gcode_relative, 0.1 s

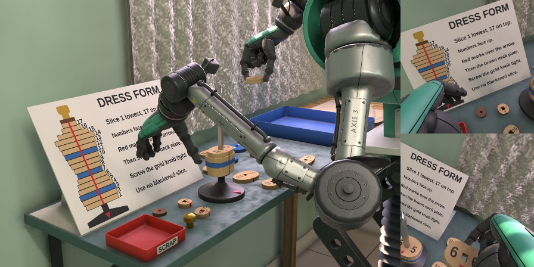R 397 -39 285, -4 27 -96, 100 3 -3, 26, tips 15 17 124, 15 72 125, 6 45 63, -10 43 56, -22 42 51. L 372 312 173, 1 -38 -92, -100 -1 0, 96, tips 15 12 123, 21 -106 124, 4 -106 125, -13 -107 122, -28 -104 102. Camera -295 1054 496, 60 -75 -27, -78 -62 -2

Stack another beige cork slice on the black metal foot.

T1 G91 G1 X2.9 Y23.0 Z7.7 A-0.5 B-0.6 C0.0 S10.8
T1 M100 (thumb) -1.0 -2.0 0.2
T1 M100 (index) -0.5 2.4 0.7
